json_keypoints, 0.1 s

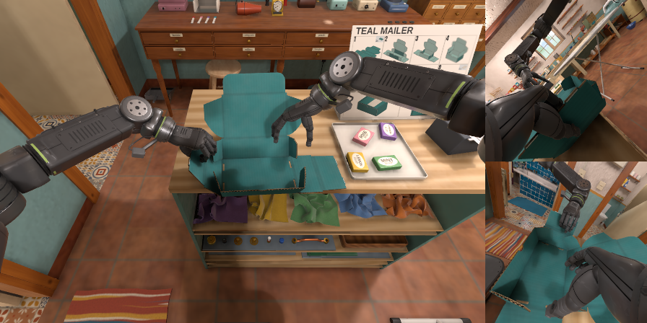R 556 -130 952, -24 1 -97, 25 97 -5, 71, tips 13 -3 104, 17 81 105, 3 81 105, -11 82 102, -23 81 89. L 526 98 907, 1 -34 -94, 13 93 -34, 0, tips 14 -20 107, 17 -31 93, 5 -30 90, -11 -54 102, -24 -56 92. Base. Head 0 50. Camera 132 0 1375, 64 0 -77, 0 -100 0
{"right": {"points": [584.9, -131.3, 1068.0, 544.6, -174.2, 953.9, 567.1, -86.2, 949.2], "thumb": [12.7, -2.9, 104.4], "index": [17.5, 80.7, 105.0], "middle": [3.5, 80.8, 105.3], "ring": [-10.8, 81.6, 102.4], "little": [-23.2, 81.5, 88.9]}, "left": {"points": [525.3, 138.7, 1019.4, 527.7, 106.9, 903.3, 525.0, 88.3, 910.1], "thumb": [14.2, -20.4, 106.7], "index": [16.7, -31.4, 93.3], "middle": [5.0, -30.5, 89.6], "ring": [-10.7, -54.2, 102.4], "little": [-23.5, -55.9, 91.9]}, "base": [0.0, 0.0, 0.000], "head": [-0.001, 0.872]}

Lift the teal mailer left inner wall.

{"right": {"points": [550.6, -101.1, 1069.9, 521.5, -142.4, 951.9, 556.7, -58.1, 949.1], "thumb": [12.7, -3.0, 104.4], "index": [17.4, 80.2, 104.9], "middle": [3.5, 81.0, 105.3], "ring": [-10.8, 82.0, 102.4], "little": [-23.2, 81.7, 88.8]}, "left": {"points": [529.4, 150.7, 1018.7, 530.0, 118.8, 902.6, 526.4, 100.4, 909.3], "thumb": [14.9, -39.1, 102.7], "index": [16.6, -27.5, 90.4], "middle": [6.3, -22.2, 79.9], "ring": [-10.6, -55.0, 102.6], "little": [-23.4, -56.5, 91.9]}, "base": [0.0, -0.1, 0.000]}
